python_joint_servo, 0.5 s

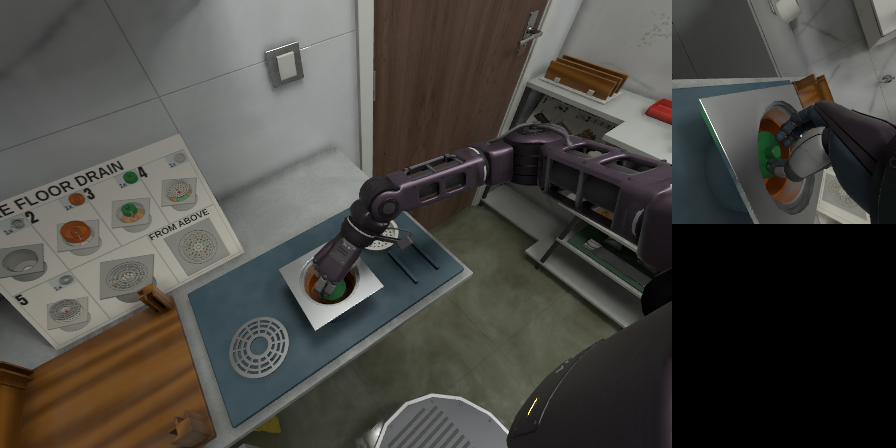R joints 67 33 -86 103 86 -43 -49, 449 45 970, 27 17 -95, -27 96 9, 24, tips 13 21 104, 20 58 105, 5 57 105, -8 34 51, -18 33 46. Torso joints 760. Base. Camera 182 183 1512, 54 -34 -77, -61 -78 -9
arm.servo_j([1.164, 0.579, -1.502, 1.791, 1.495, -0.743, -0.856])
arm.gripper.move(0.024)
arm.move_thumb(0.013, 0.021, 0.104)
arm.move_index(0.020, 0.058, 0.105)
arm.move_middle(0.005, 0.057, 0.105)
arm.move_ring(-0.008, 0.034, 0.051)
arm.move_little(-0.018, 0.033, 0.046)
torso.move(0.760)
base.move(0.000, 0.000, 0.000)

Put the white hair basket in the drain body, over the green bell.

arm.servo_j([1.253, 0.745, -1.457, 1.902, 1.520, -0.776, -0.765])
arm.gripper.move(0.026)
arm.move_thumb(0.013, 0.020, 0.104)
arm.move_index(0.020, 0.059, 0.105)
arm.move_middle(0.005, 0.059, 0.105)
arm.move_ring(-0.008, 0.035, 0.055)
arm.move_little(-0.018, 0.033, 0.049)
torso.move(0.761)
